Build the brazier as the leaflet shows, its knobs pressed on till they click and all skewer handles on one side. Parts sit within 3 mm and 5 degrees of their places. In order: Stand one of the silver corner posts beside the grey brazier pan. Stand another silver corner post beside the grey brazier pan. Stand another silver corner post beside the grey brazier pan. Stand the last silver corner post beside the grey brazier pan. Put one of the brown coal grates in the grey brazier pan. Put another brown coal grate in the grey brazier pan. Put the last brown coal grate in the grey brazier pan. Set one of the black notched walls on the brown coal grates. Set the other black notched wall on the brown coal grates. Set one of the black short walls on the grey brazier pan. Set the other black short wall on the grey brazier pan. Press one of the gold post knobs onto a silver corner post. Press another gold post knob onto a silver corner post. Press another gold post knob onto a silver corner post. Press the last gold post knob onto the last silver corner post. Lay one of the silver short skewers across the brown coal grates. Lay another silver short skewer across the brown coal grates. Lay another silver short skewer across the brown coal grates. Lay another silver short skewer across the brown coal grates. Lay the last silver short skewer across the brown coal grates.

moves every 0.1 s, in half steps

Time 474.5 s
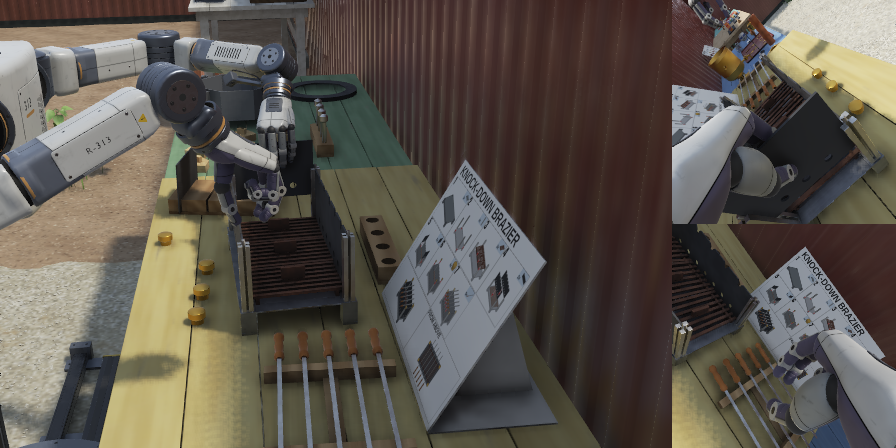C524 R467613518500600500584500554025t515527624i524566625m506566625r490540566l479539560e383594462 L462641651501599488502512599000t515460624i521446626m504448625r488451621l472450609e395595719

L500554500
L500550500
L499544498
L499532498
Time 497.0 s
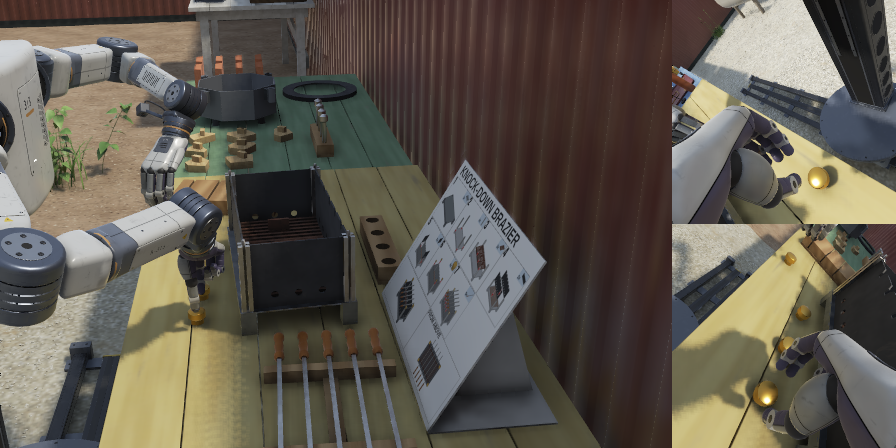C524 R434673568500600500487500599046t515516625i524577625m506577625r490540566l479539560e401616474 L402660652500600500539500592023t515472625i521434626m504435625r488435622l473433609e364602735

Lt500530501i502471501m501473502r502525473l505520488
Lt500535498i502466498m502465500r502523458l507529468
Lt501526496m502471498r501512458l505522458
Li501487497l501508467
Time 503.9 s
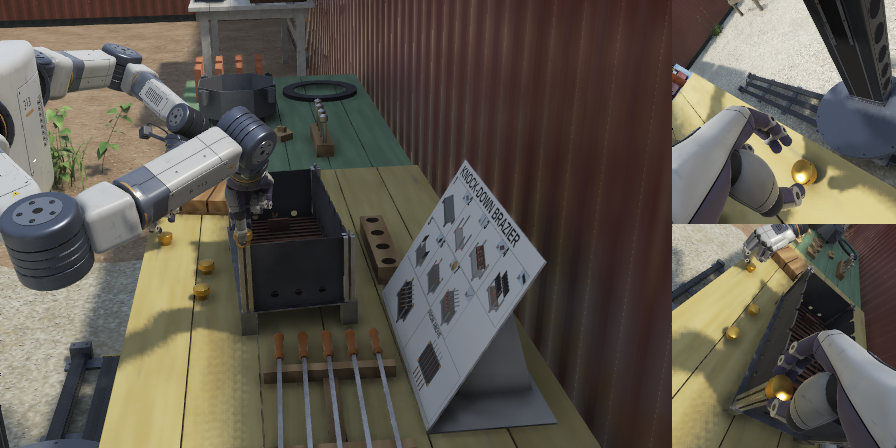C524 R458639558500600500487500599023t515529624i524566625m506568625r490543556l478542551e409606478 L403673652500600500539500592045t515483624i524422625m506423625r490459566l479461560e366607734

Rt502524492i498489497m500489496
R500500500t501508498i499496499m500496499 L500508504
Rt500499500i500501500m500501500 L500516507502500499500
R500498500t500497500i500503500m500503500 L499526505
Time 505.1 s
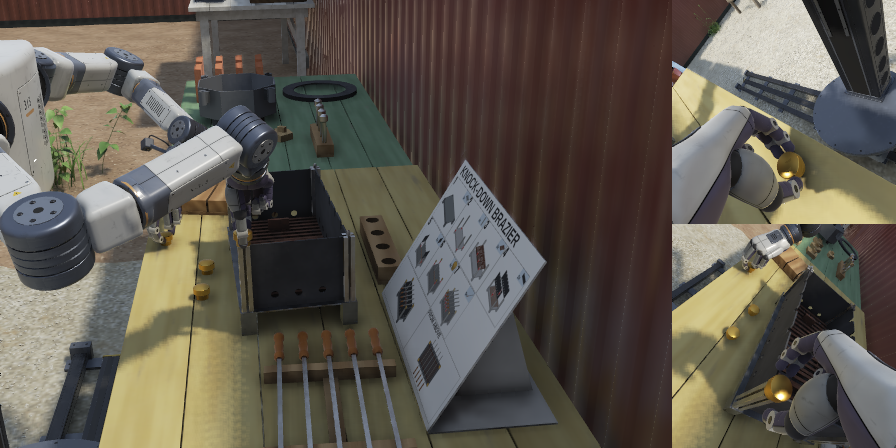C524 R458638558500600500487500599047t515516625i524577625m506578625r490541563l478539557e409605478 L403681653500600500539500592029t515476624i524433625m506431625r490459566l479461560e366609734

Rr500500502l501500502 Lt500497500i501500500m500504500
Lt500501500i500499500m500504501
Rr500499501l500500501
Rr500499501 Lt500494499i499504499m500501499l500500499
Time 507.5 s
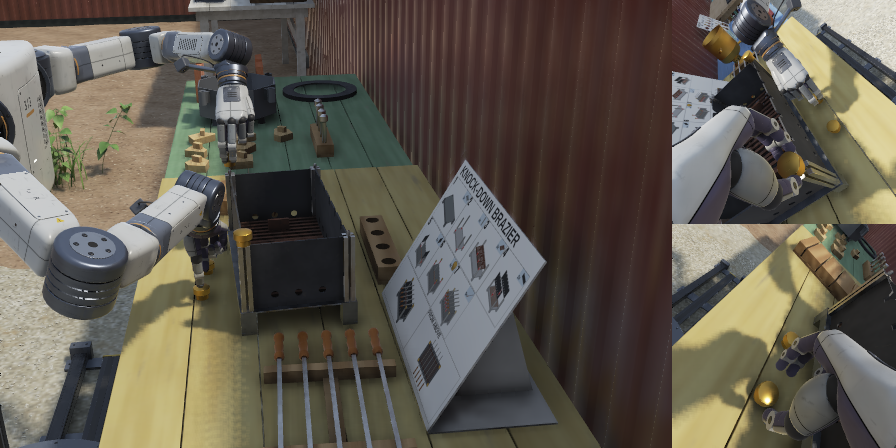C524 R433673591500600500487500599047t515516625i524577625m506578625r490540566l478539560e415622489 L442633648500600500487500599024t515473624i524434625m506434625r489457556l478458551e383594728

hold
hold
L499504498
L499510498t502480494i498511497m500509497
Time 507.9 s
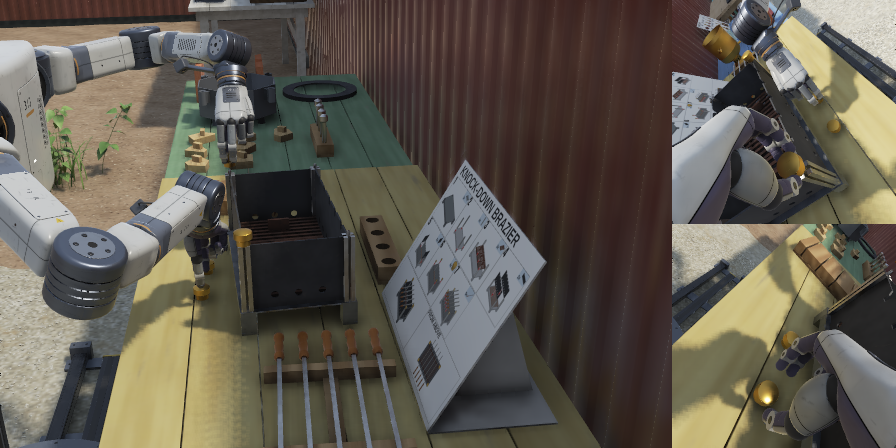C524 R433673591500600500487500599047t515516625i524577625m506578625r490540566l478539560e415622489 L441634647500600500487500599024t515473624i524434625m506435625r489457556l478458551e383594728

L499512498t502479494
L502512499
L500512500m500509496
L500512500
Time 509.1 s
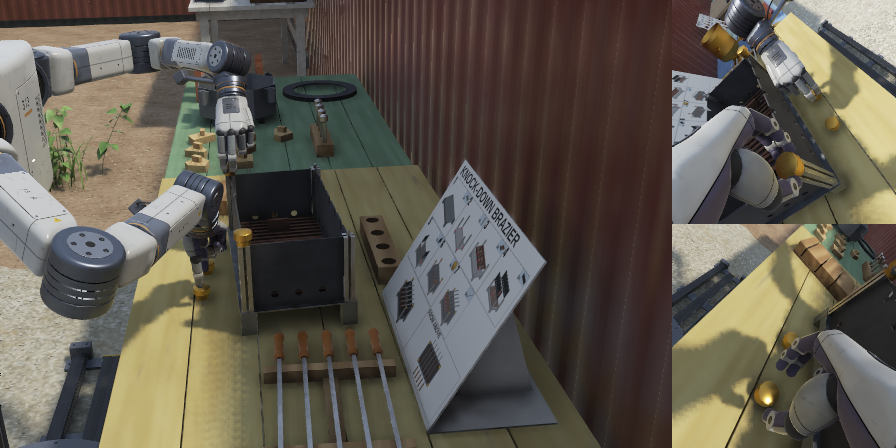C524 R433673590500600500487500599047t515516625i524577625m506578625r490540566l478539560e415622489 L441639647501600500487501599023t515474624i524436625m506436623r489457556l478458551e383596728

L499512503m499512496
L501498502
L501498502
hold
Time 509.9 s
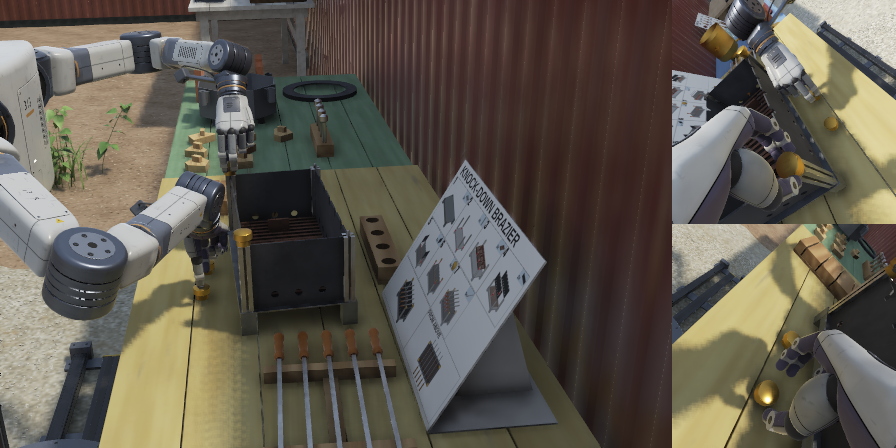C524 R433674591500600500487500599047t515516625i524577625m506578625r490540566l478539560e415622489 L441639647500600500487500599023t515473624i524435625m505435625r489457556l478458551e383596728

R497526499 L500498500t500501500i500499500m500499500
R497530499t500505500i500495500m500495500 Lt500503500i500497500m500497500
R498528501 Lt500505500i500495500m500495500
R500520500t500505500i500495500m500495500 Lt500511500i500488500m500488500r500500503l500501501
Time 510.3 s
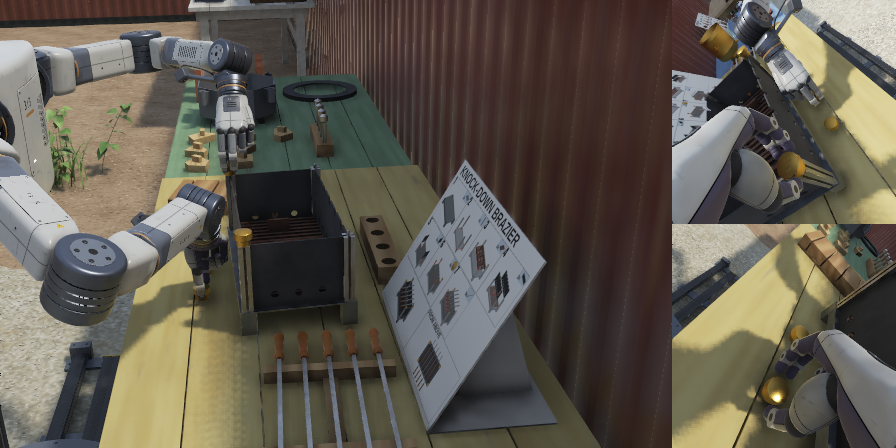C524 R433680591500600500487500599039t515520625i524573625m506574625r490540566l478539560e414625490 L441638647500600500487500599032t515478624i524431625m505431625r490457556l478458551e383596728

Rt500505500i500495500m500495500 Lt500509500i500491500m501490500r500501504l501502505
R500504500t500505500i500495500m500495500 L500500500t500505500r500502507l500501504
Ri500495500m500495500 Lr500501504l500501503
Rt500505500i500495500m500495500 Lt500499500r500499503l500500502
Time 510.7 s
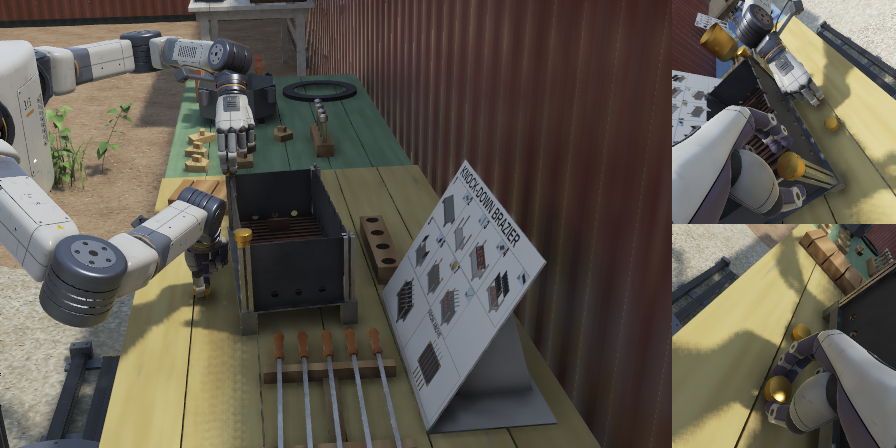C524 R433681591500600500487500599029t515524625i524568625m506569625r490540566l478539560e414626490 L441638647500600500487500599047t515485624i524423625m506422625r490459562l478460555e383596728

Rt500505500i500495500m500495500 Lr500500502
Rt500501500i500499500m500499500 Ll501500502
Rt501509498i499496499m500496499r500500499l501500499 Lr500500502
Rt502518495i499493498m500493497r500500497l501500497 Lr500500502l500500502
R499498498t502524492i498489496m500490495 L500498500l500500502
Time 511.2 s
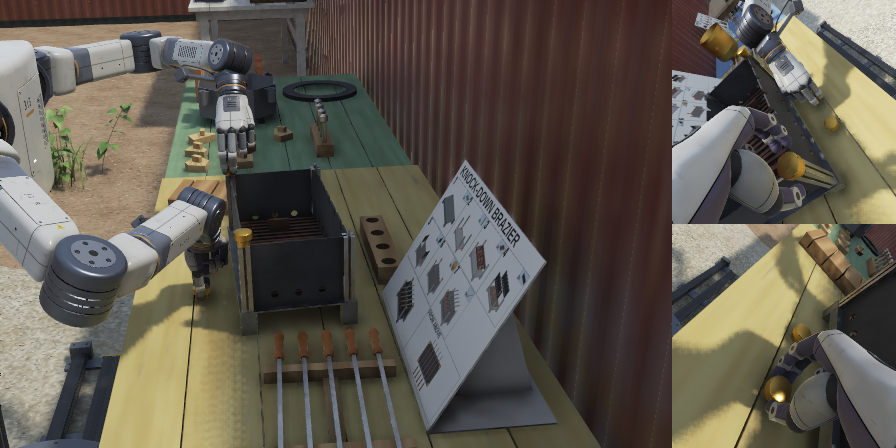C524 R433681591500600500487500599025t515526625i524566626m506566626r490540565l479539559e414625490 L441638647500600500487500599046t515484624i524423625m506422625r490459565l478460558e383596728

R500490500m500490495r500500497 L500488500r500501501
R500478500t502523492i498487496m500488495r500500497l501501497 L500476500500498500500e502486499
R500460500t502523493m500488496 L499472498500494500500e501480502
R500440500r500500497 L497474495500488500500
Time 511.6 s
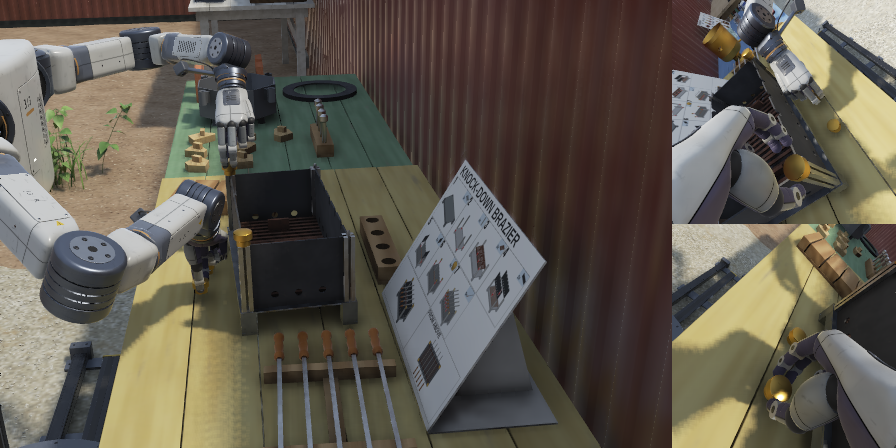C524 R433676591500600500487500599024t515528624i524566625m506566625r490540561l479540555e414623489 L442634647500600500485500599046t515484624i524423625m506422625r490460566l478460559e383594728

R500418500r500501497l500500498e514462496 L496482489498478501500
R501402502e517454497 L496488486498470501500
R504394500e518452499 L494494485500464500500
R511394496500502500500r500501498l500501498 L494496485500462500500
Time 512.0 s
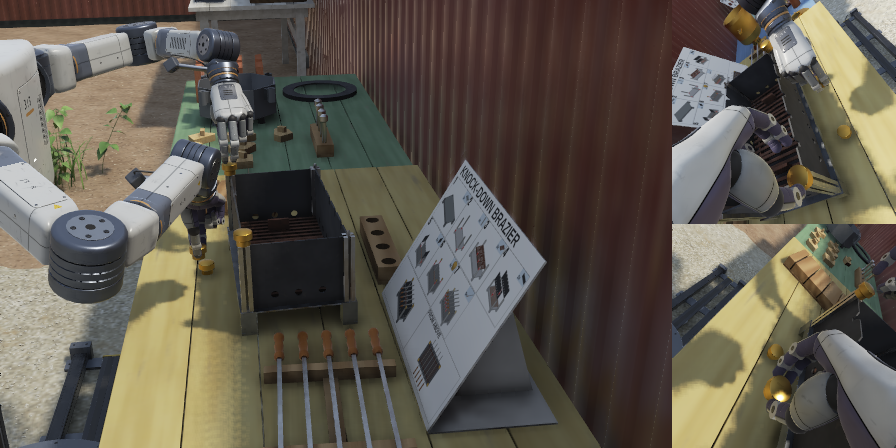C524 R433656591500600500487500599024t515527624i524565625m506566625r490541558l479540553e417615488 L440632644500600500466500594046t515484624i524423625m506422625r490460566l478460559e381591729

R531400489500506500500 L494498482500462500500
R553410483500512500500 L496498481500460500500
R575426477500516500500r499501499l500501499 L496500481500460500500
R586442473498518501500 L494502482500460500500
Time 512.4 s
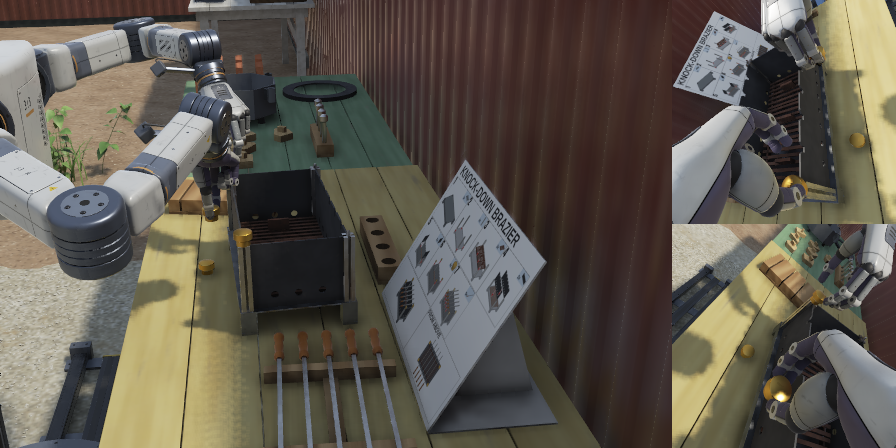C524 R443637587501600500495500600024t515527624i524565625m506566625r490542557l478541551e420607488 L439631641500600500441500580046t515484624i524423625m506422625r490460566l478460559e380589729

R596456469498520501500 L493502481500460500500
R600468469500522500500 L494500482500460500500
R604476467500522500500e510482508 L494502482500460500500
R604484467500522500500e513482513 L494504482500460500500
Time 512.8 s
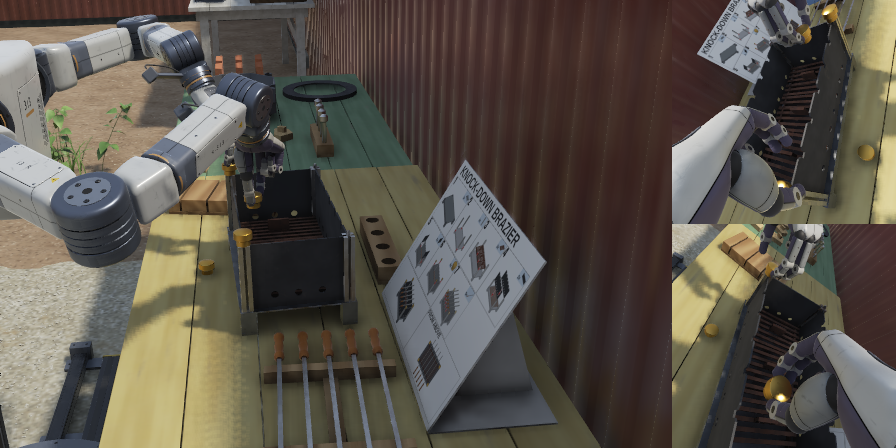C524 R461630581500600500508500600024t515527624i524565625m506566625r490542556l478541551e422603490 L438631638500600500422500563046t515484624i524423625m506422625r490460566l478460559e383588727

R604490467499522498500 L494504482500462500500
R604496467499522498500 L494504482500460500500
R605502466499522498500 L493504481500460500500e538484473
R601508466499522498500 L494504482500460500500
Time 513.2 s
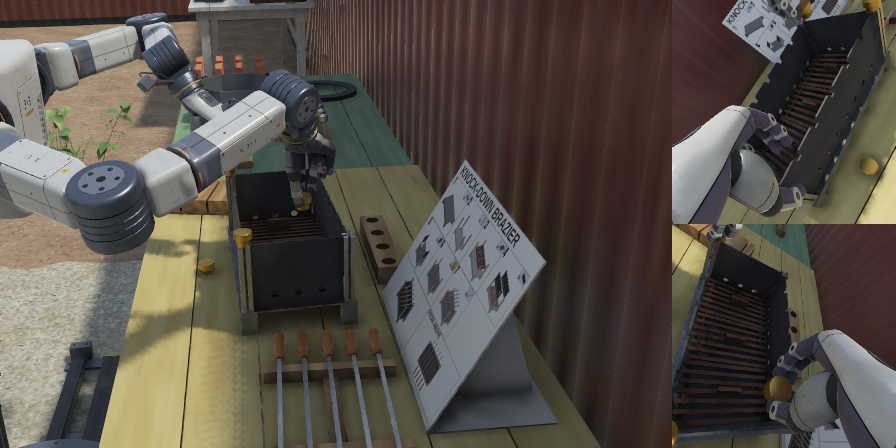C524 R486628573499600500526500597024t515527624i524565625m506566625r490542556l478541551e426601495 L437632633500600500406500535046t515484624i524423625m506422625r490460566l478460559e390585723

R588514472499520498500 L494506482500460500500
R575518477501516497500 L494506482500460500500
R549520485501510497500 L493508481500462500500
R527520491499506498500 L493508481500462500500
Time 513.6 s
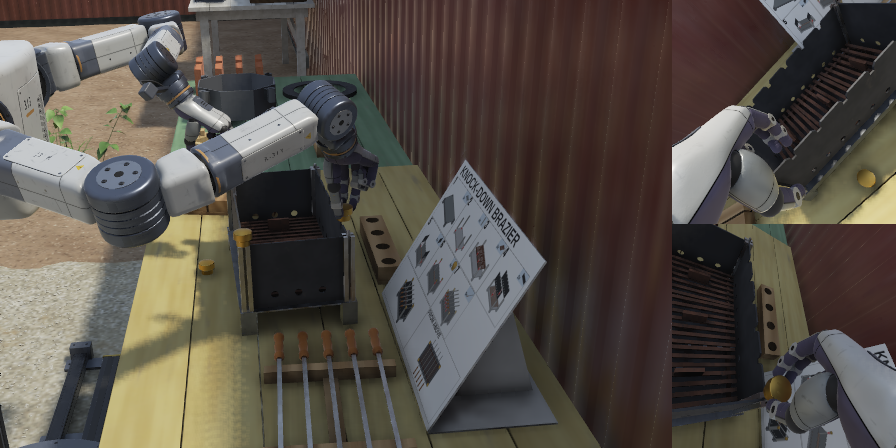C524 R501632568500600500537500593024t515527624i524565625m506566625r490542556l478541551e429602501 L436634630500600500400500506046t515484624i524423625m506422625r490460566l478460559e400584715

R510512497 L494508482500460500500
L494508482501460502500
L493512483501460502500e543494447
L494512482500460500500e539492444
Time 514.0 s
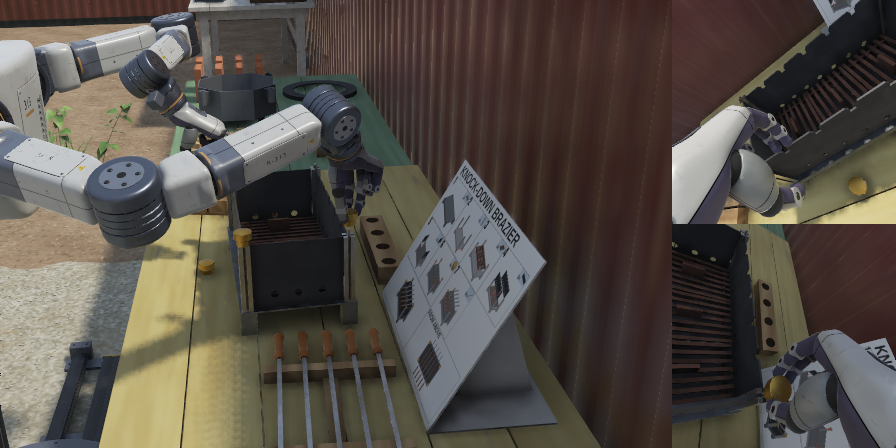C524 R503633567500600500538500592024t515527624i524565625m506566625r490542556l478541551e429602501 L434636626500600500403500477046t515484624i524423625m506422625r490460566l478460559e409583704

Re499494498 L493514481500460500500e536480442
L493514481500462500500l501501500e530462441
L494516482500462500500e524450442
L494518482500460500500e521450437
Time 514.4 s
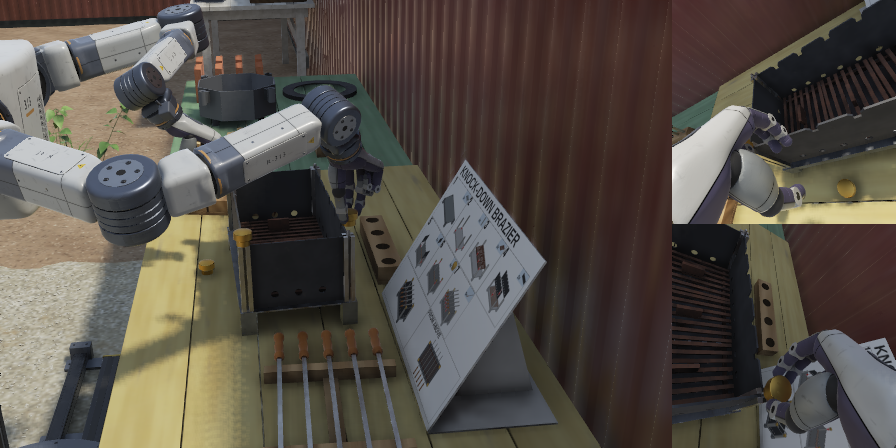C524 R503633567500600500538500592024t515527624i524565625m506566625r490542556l478541551e429601501 L433639622500600500413500451046t515484624i524423625m506422625r490460566l479461560e415577691

L494522482500460500500e520464435
L494528482500460500500e522494443
L494542482501462502500e525524448
L495556484501466502500e525542455
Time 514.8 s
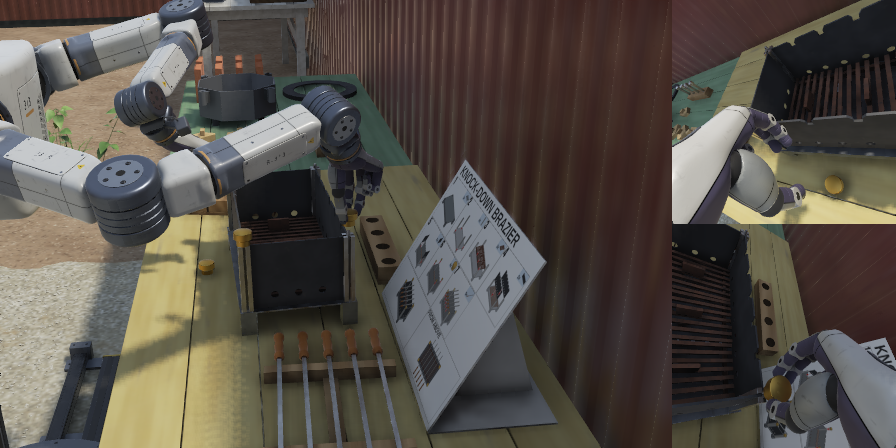C524 R503633567500600500538500592024t515527624i524565625m506566625r490542556l478541551e429602501 L432644619500600500428500430046t515484624i524423625m506422625r490460566l479461560e420575679

L497580490500478500500e521556465
L498598497500490500500e516562479
L499598498m500500501e511558484
L500584500e507552484
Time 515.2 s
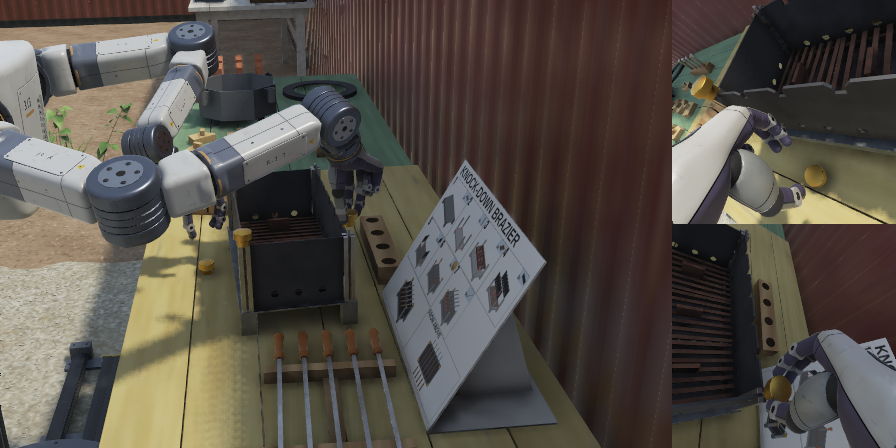C524 R503634567500600500538500592024t515527624i524565625m506566625r490542556l478541551e429602501 L431662617500600500439500421046t515484624i524423625m506422625r490460566l479461559e423587673

R500500500 L500560500e504538491
L500538500e502522496
L500516500
hold
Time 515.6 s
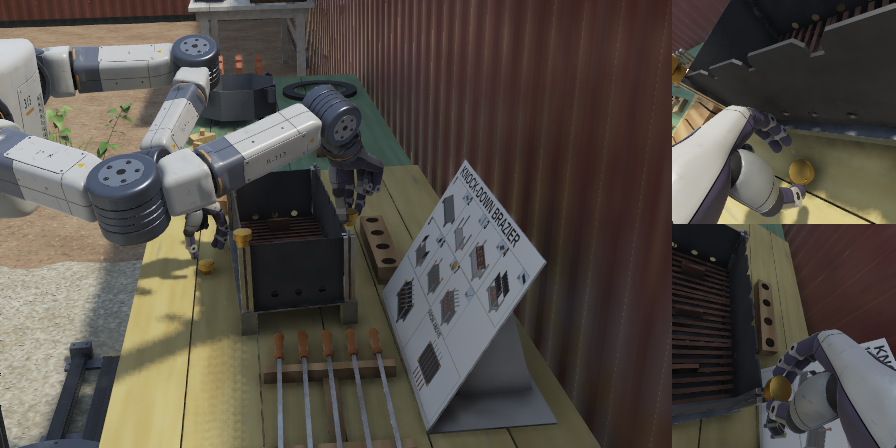C524 R503633567500600500538500592024t515527624i524565625m506566625r490542556l478541551e429601501 L431673617500600500439500421046t515484624i524423625m506422626r490460566l479461559e424592671

hold
hold
R500504500t503527490i498486496m499487495r500501499
R500508500t503531488i498484495m499485494
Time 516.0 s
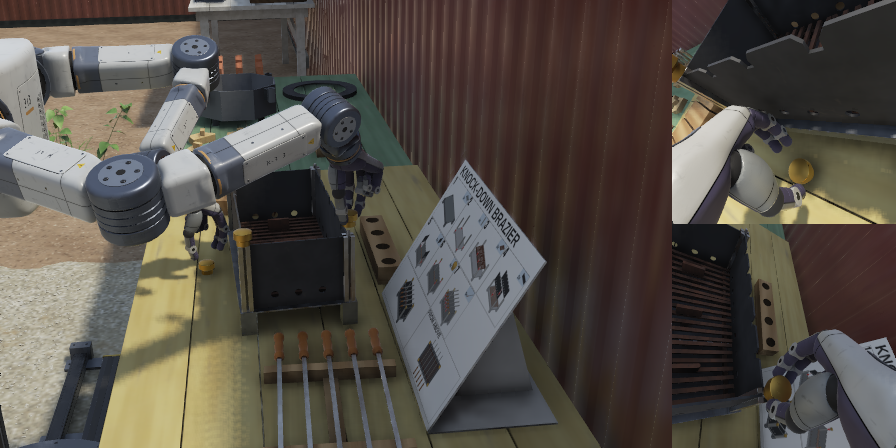C524 R503634567500600500538500592023t515527624i524565625m506565625r490543556l478541551e429601501 L431673617500600500439500421046t515484624i524423625m506422626r490460566l479461559e424592671

R497510499
R499510498
R500510500
R500512500
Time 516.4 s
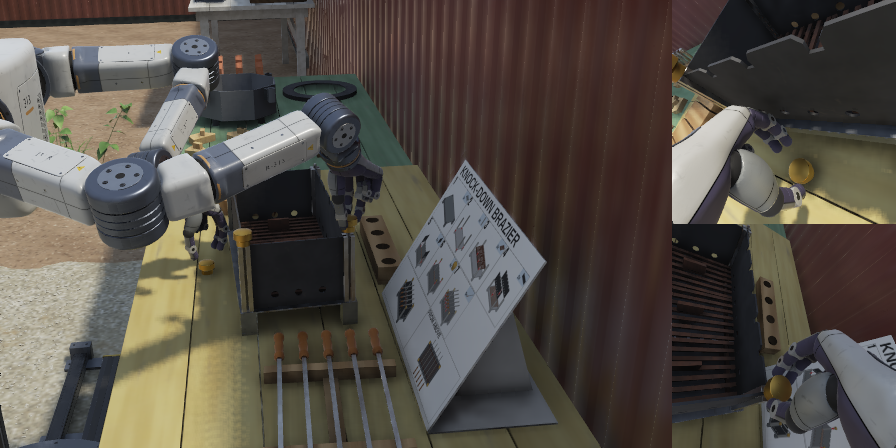C524 R503636567500600500538500592023t515528624i525565625m506565625r490543556l478541551e429602501 L431673617500600500439500421046t515484624i524423625m506422626r490460566l479461559e424592671

R498512501
R500512500
R500514500
R500518500
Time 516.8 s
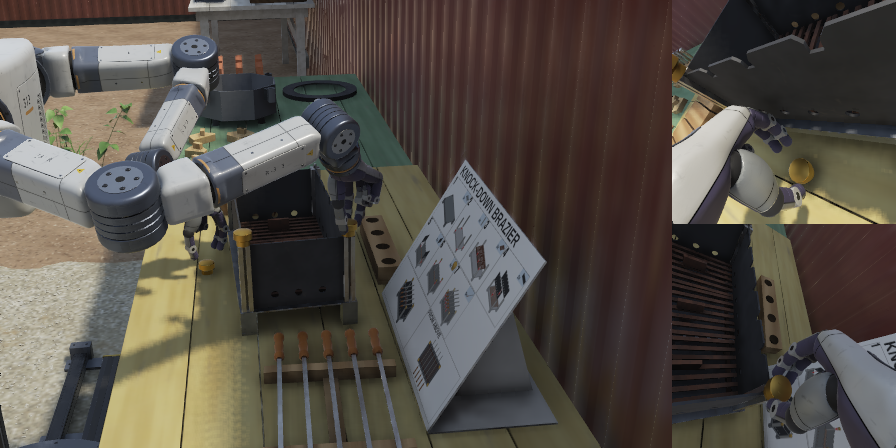C524 R502638567501600500538500592023t515528624i525565625m506565625r490543556l478541551e428604501 L431673617500600500439500421046t515484624i524423625m506422626r490460566l479461559e424592671

R500524500
R500530500
hold
hold
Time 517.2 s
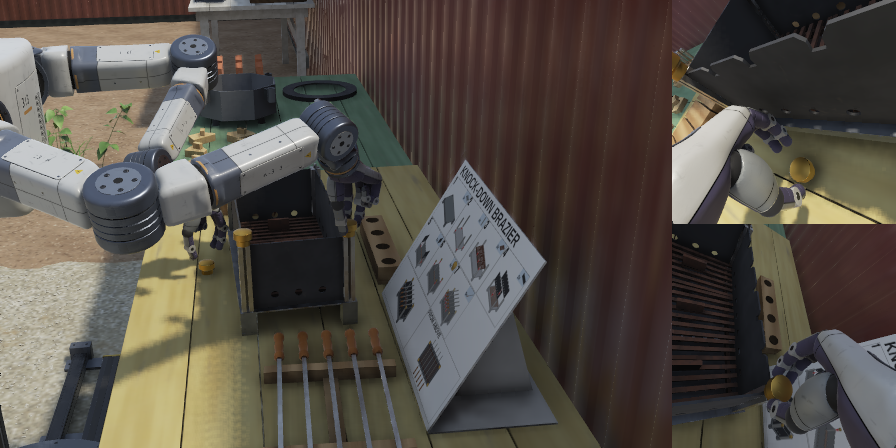C524 R502639568501600501538499592023t515528624i525565625m505565625r490543556l478541551e428604500 L431673617500600500439500421046t515484624i524423625m506422626r490460566l479461559e424592671

R501512497
R501500497
R502498499
hold
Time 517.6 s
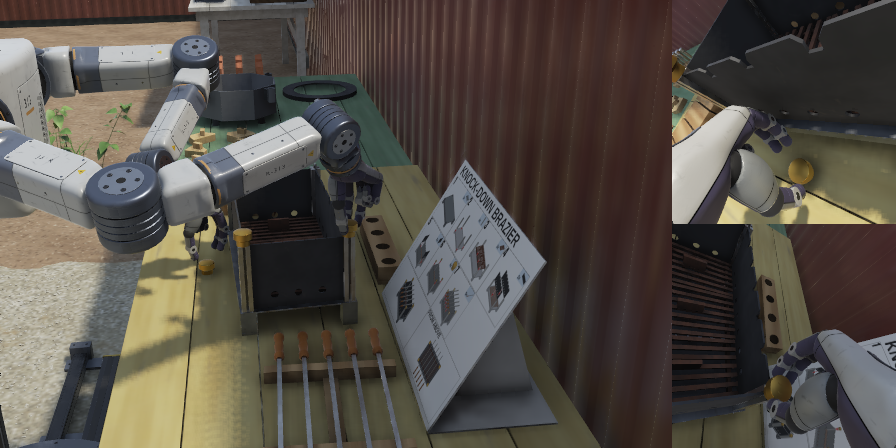C524 R503638567500600500538500592023t515528624i525565625m505565625r490543556l478541551e428604501 L431673617500600500439500421046t515484624i524423625m506422626r490460566l479461559e424592671

hold
hold
Rt502524492i498488496m500489495 L500508500500498500500
R500498500t501508498i499496499m500496499 L498518501
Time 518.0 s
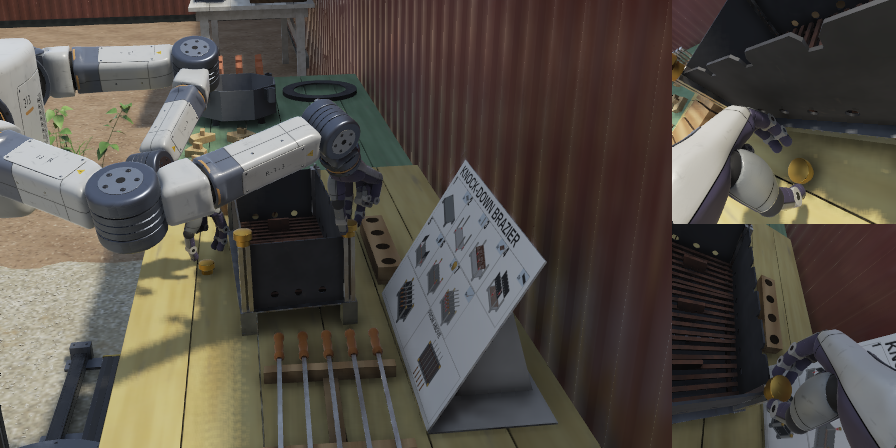C524 R502638567500600500538500592023t515528624i525565625m505566625r490543556l478541551e428604501 L431674617500600500439500421046t515484624i524423625m506422626r490460566l479461559e424593671

Rt500499500i500501500m500501500 L497528502
R500498500t500497500i500503500m500503500 L496532500t500495500i500505500m500505500
Rt500496500i500505500m500505500 L497528499
Rt500489500i499512500m500512500r500498504l500499504 L500518500m500506500
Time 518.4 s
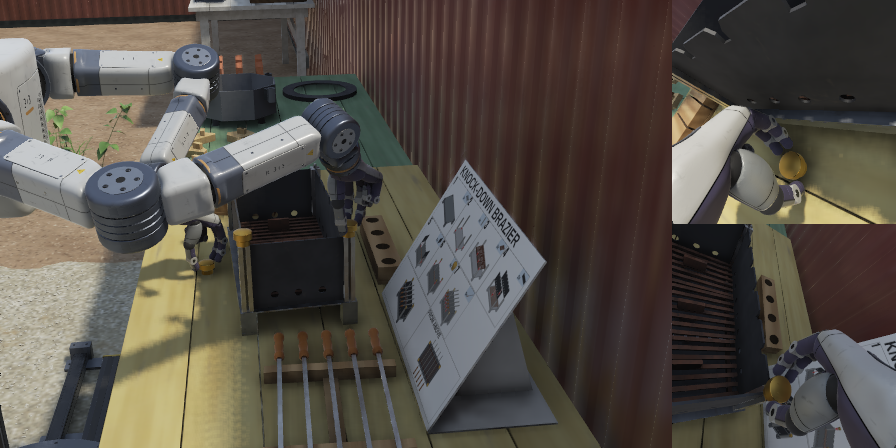C524 R502638567500600500538500592031t515524624i525569625m505570625r490543556l478541551e428604501 L431680617500600500439500421038t515480624i524427625m506426626r490460566l479461559e424597670

Rt500490500i499510500m500510500l500499503 L501510502t500496500i500504500m500506500
Rt500494500i499506500m501506500r500498507l501498506 Li500504500m500506500
Rr500500504l500500503 L500500500t500497500i500504500m500506500
Rr500500504l500500503 Lt500496500i500504500m500506500
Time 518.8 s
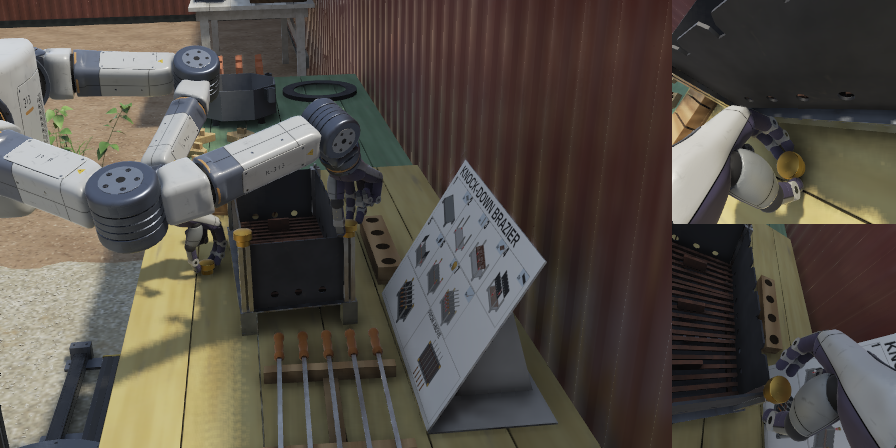C524 R502638567500600500538500592047t515516624i524578625m506578625r490541563l478540556e429604501 L431681617500600500439500421029t515477624i524431625m506433626r490460566l479461559e424598670

Rl500500502 Lt500496500i500504500m500506500
Rr500500502 Lt500499500i500504500m500501499
Rr500500502 Lt500501500i500505500m500500499
Rl501500501 Lt500496499i500501499m500504498
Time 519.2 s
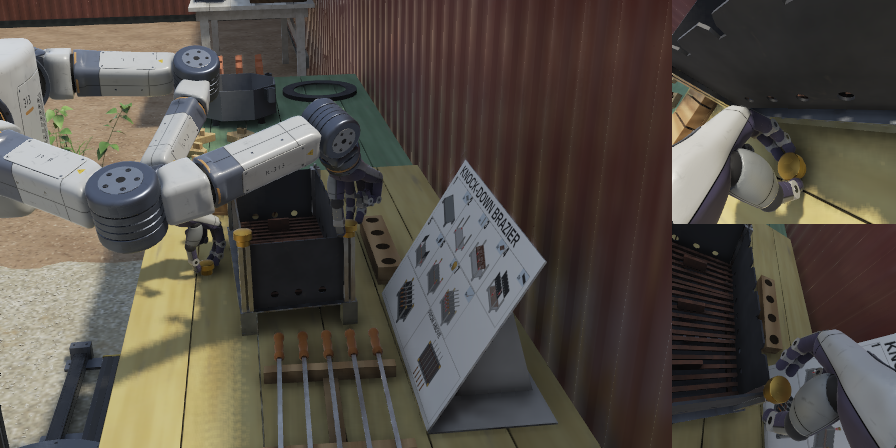C524 R502638567500600500538500592047t515516624i524578625m506578625r490541565l478540558e429604501 L431681617500600500439500421027t515477625i524435626m506435625r490460566l479461559e424598670

R500498500r500499501l501500501 Lt501487497i499504499m500508498r500500498l500499498
R500488500r500499501 L500492500i499503499m500507498r500500497l501500497
R500476500t500506500i500494500m500494500 L500478500t501486497i499505499m500507498
R502466492500504500500t500512500i500488500m500488500 L500460500t501484496i499506498m500508497r500500497l501499497e501470509
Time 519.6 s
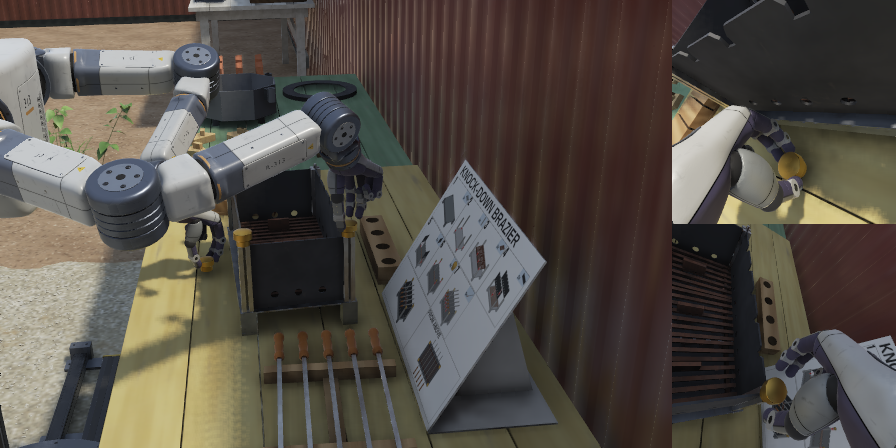C524 R502635567500600500538500592042t515518624i524575626m506575625r490540566l479540559e429603501 L431678617500600500439500421024t516475624i524435625m506436625r490460563l479461557e424597670

R503462482500510500500t500512500i500488500m500488500e502492496 L500444500t501483496i499507498m499509497r500500497l501500497e499460510
R508470463500518500500t501505499i500497499m500497499r500500499e490482478 L500422500e496448514
R511486447500526500500t500502500i500497500m500497500r500501500 L500404500i499507498r500500497l500500498e493440520
R514502434500532500500t501505499i500496499m500496499r500500499 L500396500500500500500m500509496l500500498e490434518
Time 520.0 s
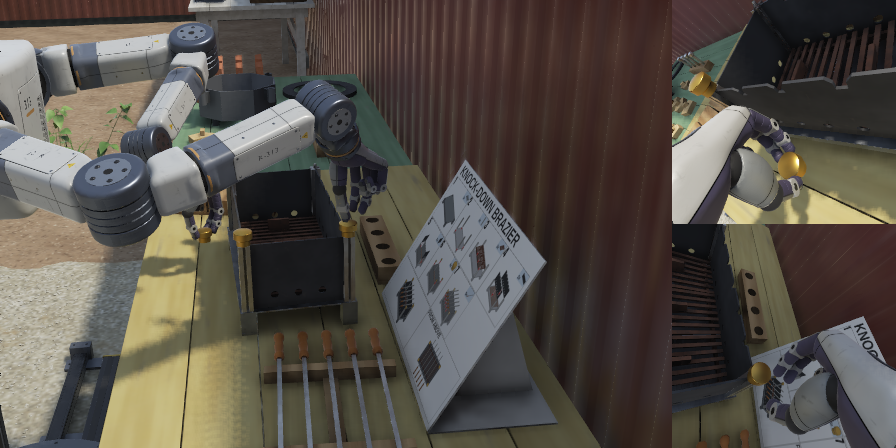C524 R504630559500600500552500585025t515527624i524566625m506567625r490540566l479540559e427600497 L431660617500600500439500421024t516474624i523435625m506437626r490460560l479461554e423586673

R516516428500534500500t501513497i499491499m499491498r500500497l500500498 L501396502t501481495i499508498m500510496r500499497e485420514
R516522425500536500500t500502500i500499500m500499500r500499500l500500501 L514400508500502500500t501479494i499509497m500511495l500499498e477408520
R516528425500536500500t499497501m500502501r500500501 L527408519500506500500t501477493i499510497m500512495e467404526
R516534425500536500500l500500501 L547422533500514500500r500499499e458416543
